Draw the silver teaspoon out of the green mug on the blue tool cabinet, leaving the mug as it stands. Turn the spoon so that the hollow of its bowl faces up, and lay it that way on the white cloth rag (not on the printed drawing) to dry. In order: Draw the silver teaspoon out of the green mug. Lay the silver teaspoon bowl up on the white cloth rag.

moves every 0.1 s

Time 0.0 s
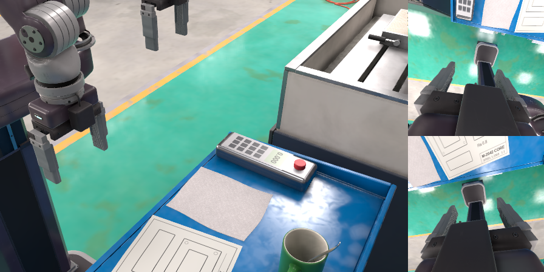C536 R448610379500600500445500417094e399505396 L481588458499600500444500417094e427494481

R499499500 L499499500500500500497
L501501495499500498500
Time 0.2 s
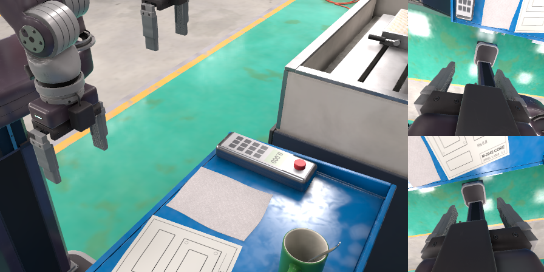C536 R448610379500600500445500417094e399505396 L481588458500600500444500417091e427494481

L506505487498500496494
L512510476496499493500
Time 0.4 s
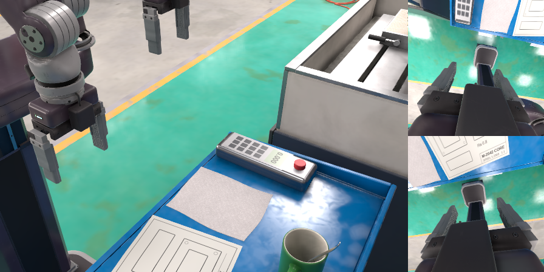C536 R448610379500600500444500417094e399505396 L483589454503600499444501417088e428494481

L519514465493499490497
L523516458491499488500
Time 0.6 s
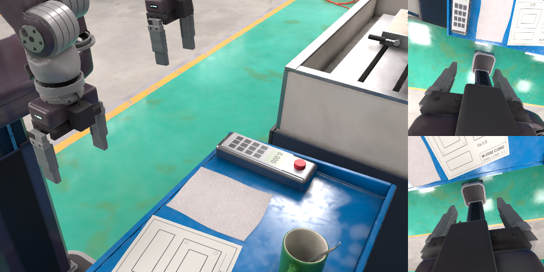C536 R448610379500600500444500417094e399505396 L488593446511599494445501416085e431495478

L525517455490500487496
L526517454490500487500
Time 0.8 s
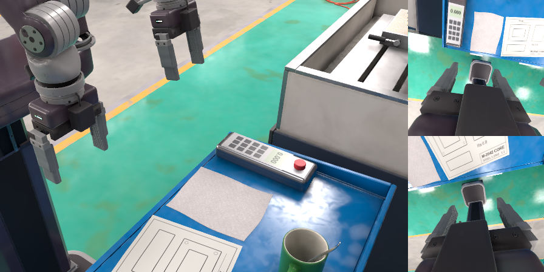C536 R448610379499600500444500417094e399505396 L493597436520597487445500416081e435497474

L525517454489500487497
L525517454488500487500
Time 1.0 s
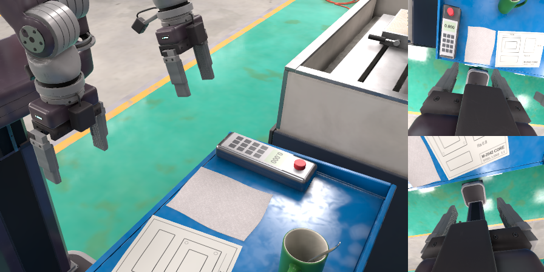C536 R448610379500600500444500417094e399505396 L499601426528594480445499416078e440499469

L525517454487501488497
L526516454487501488500
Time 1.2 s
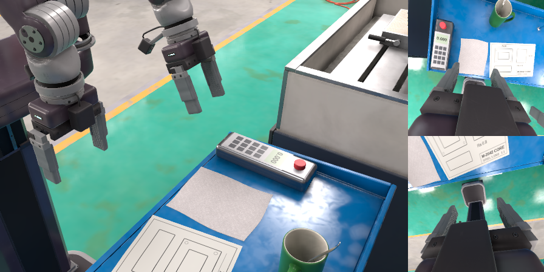C536 R448610379500600500444500417094e399505396 L505605416535589472445496417075e445502464

L527516455488501488497
L526516455488502488500
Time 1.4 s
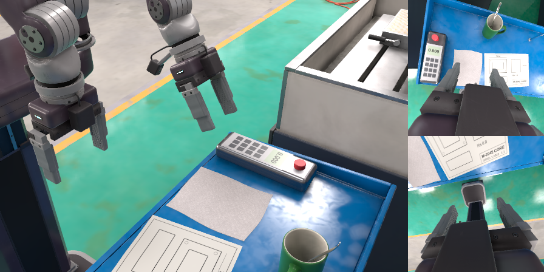C536 R448610379500600500444500417094e399505396 L511609407542584465444494418072e450507458

L526517455488502488497
L526516455489502488500
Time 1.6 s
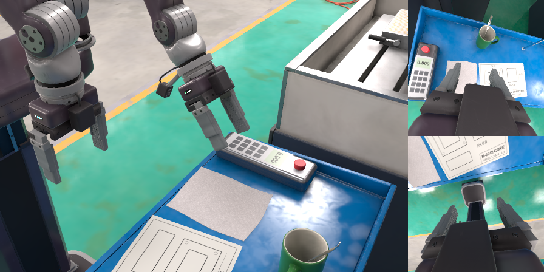C536 R448610379500600500444500417094e399505396 L517613397548577458442492419069e454513453

L527516457489502487497
L528516458490500485500
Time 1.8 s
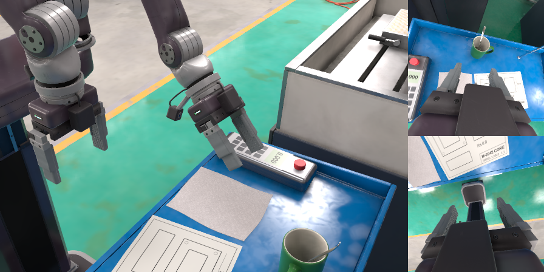C536 R448610379500600500444500417094e399505396 L523617388554569452440491420066e459520447

L529516460492497484496
L530516463494494484500
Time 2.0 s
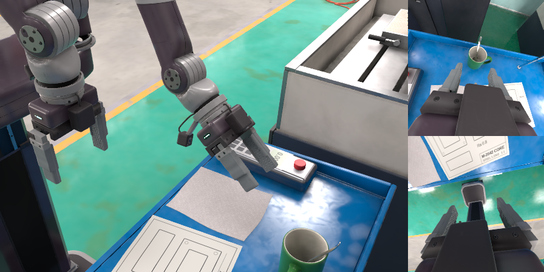C536 R448610379500600500444500417094e399505396 L528620381561562451441493419062e462528440

L530515465495493483497
L529514467495492483500
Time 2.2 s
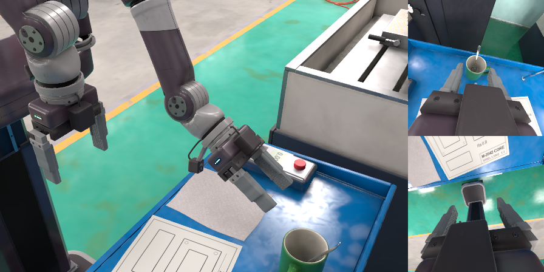C536 R448610379500600500444500417094e399505396 L536624372572551453446498416059e464538434

L530514469495492484497
L525512476495494487500
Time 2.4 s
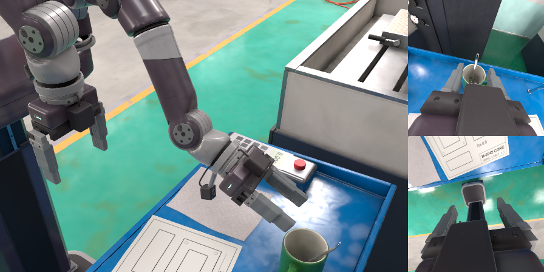C536 R448610379500600500444500417094e399505396 L543628365579541455451501413056e465550428

L517508483496497491500
L510503491497499494500
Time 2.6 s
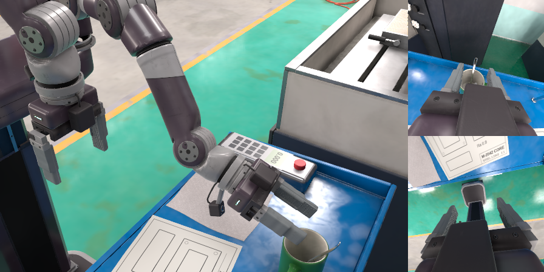C536 R448610378500600500444500417094e399505396 L546629362582536456452502412056e466558426

hold
hold
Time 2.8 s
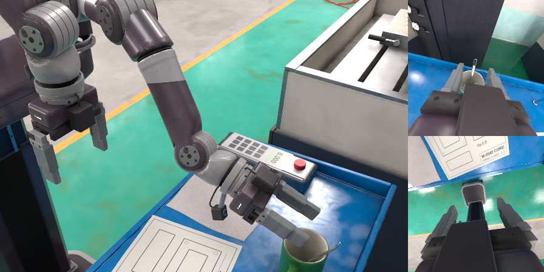C536 R448610379500600500444500417094e399505396 L547630361583534456452502412056e466561425

hold
hold
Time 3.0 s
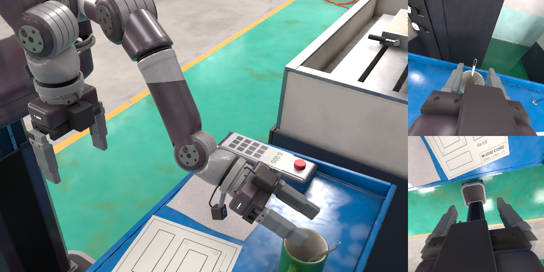C536 R448610379500600500444500417094e399505396 L547629361583534456452502412056e466561425

hold
hold
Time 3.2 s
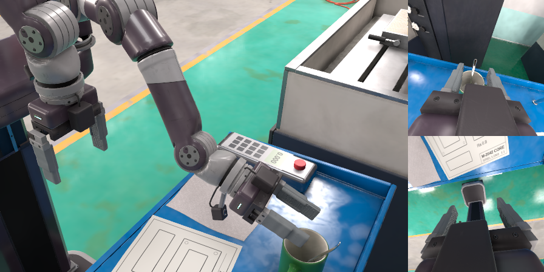C536 R448610379499600500444500417094e399505396 L547630361583534455452502412056e466561425

hold
hold
L503501500
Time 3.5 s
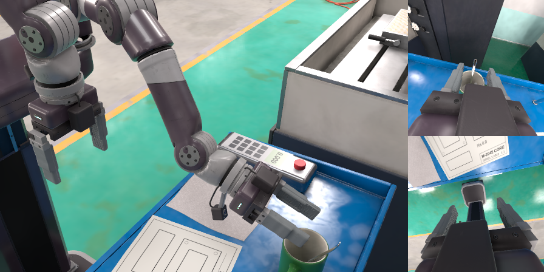C536 R448610379500600500444500417094e399505396 L547630361583534455452502412056e466561425

L508504498
L512508496
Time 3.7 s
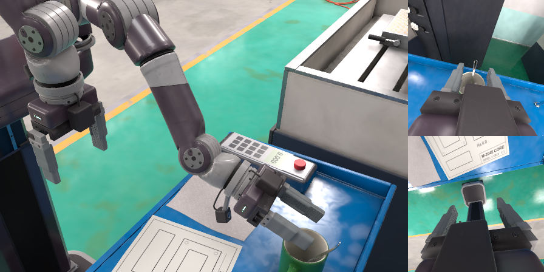C536 R448610379500600500444500417094e399505396 L549631360583534456452502412056e467563426

L515511494
L517511493
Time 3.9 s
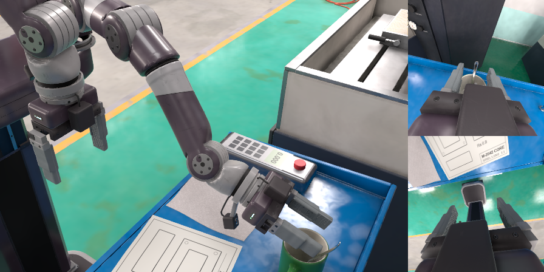C536 R448610379500600500444500417094e399505396 L553634359583534456452502412056e468569426

L516510493500501500490
L512506494
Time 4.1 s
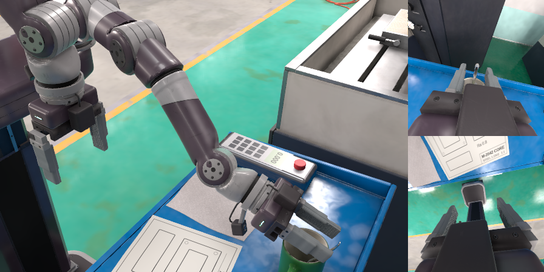C536 R448610379500600500444500417094e399505396 L557636357582535455452502412046e469576426

L508503496500500500500
L503500498
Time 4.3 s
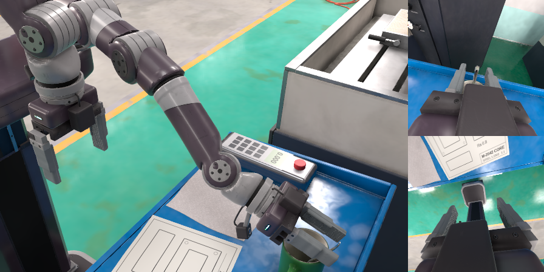C536 R448610379500600500444500417094e399505396 L558637356583535456452502412046e469581427

hold
hold
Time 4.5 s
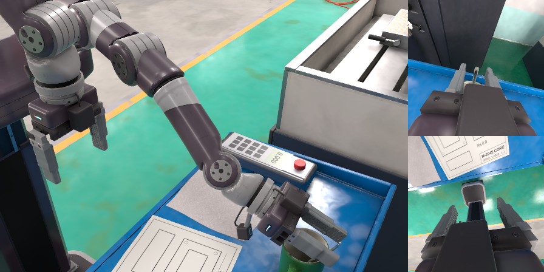C536 R448610379500600500444500417094e399505396 L558637356583535456452502412046e469583427

L498499502500500500460
L499499502500500500460
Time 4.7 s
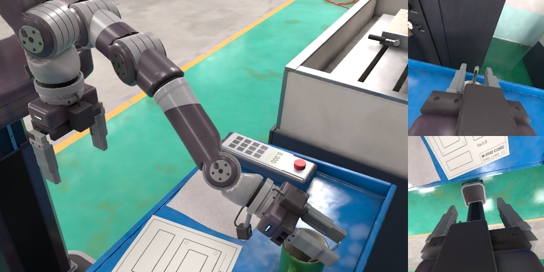C536 R448610379500600500444500417094e399505396 L558637356583535456452502412028e469582427

L499499501500500500460
L499499501500500500487
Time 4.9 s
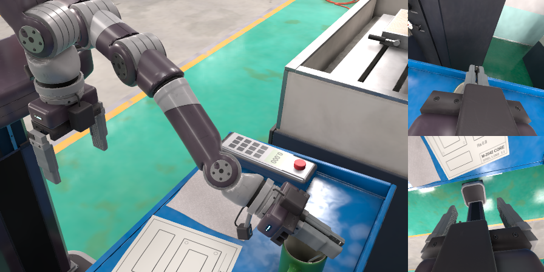C536 R448610379500600500444500417094e399505396 L558637356583535456452502412008e469583427

hold
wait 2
L498499502
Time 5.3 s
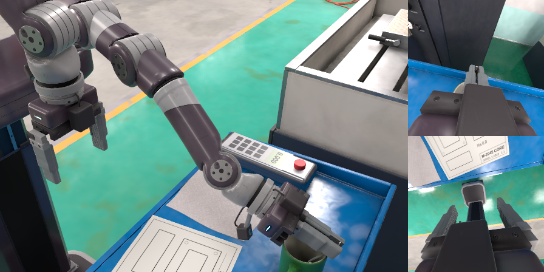C536 R448610379500600500444500417094e399505396 L558637356583535456452502412008e469583427

hold
L498499503
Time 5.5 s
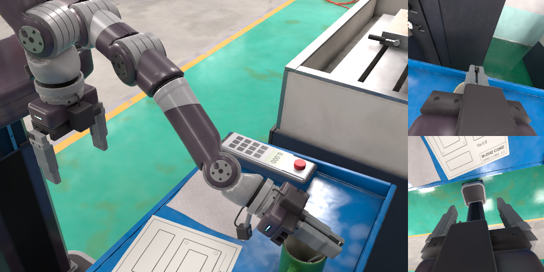C536 R448610379499600500444500417094e399505396 L558637356583535456452502412008e469583427

hold
L498499502
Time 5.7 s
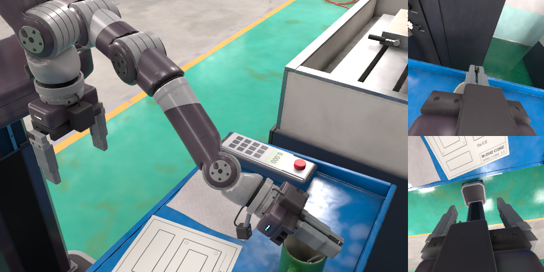C536 R448610379500600500444500417094e399505396 L558637356583535456452502412008e469582427

hold
L498497501
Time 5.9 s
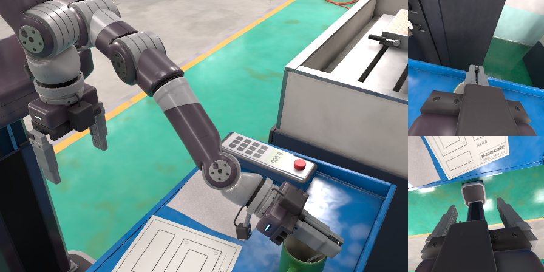C536 R448610379500600500444500417094e399505396 L558637356583535456452502412008e469582427

L499490502
L499480502
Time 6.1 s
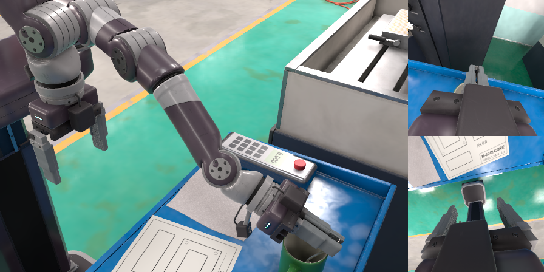C536 R448610379499600500444500417094e399505396 L558634356583535456452502412008e469580426

L498467502
L497456502
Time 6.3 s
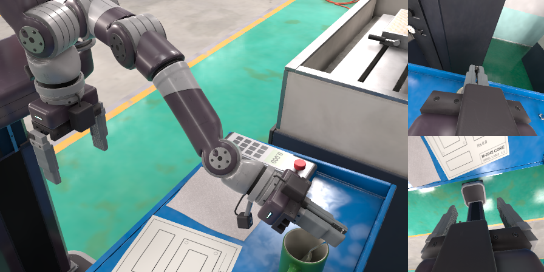C536 R448610379499600500444500417094e399505396 L558627356583535456452502412008e470573426

L497449503
L497449503500501501500
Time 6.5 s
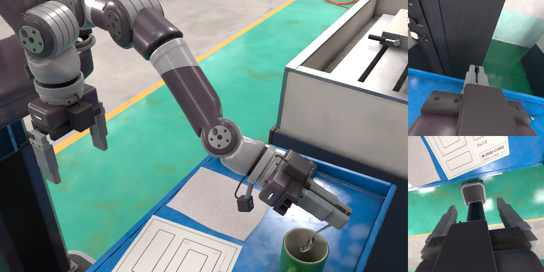C536 R448610379499600500444500417094e399505396 L557616356582535455452502412008e469563427

L494458507501506505500
L489471512502510509500
